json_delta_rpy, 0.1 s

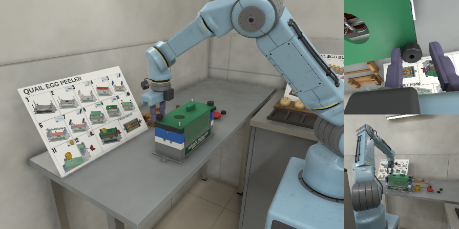R 584 121 152, 0 0 -100, 4 100 0, 36. Base. Camera 109 755 474, 52 -77 -38, -83 -56 0

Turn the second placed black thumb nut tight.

{"arm": {"position": {"x": 2.8, "y": -0.6, "z": 0.0}, "rotation": {"roll": 0.0, "pitch": 0.0, "yaw": 11.0}}}
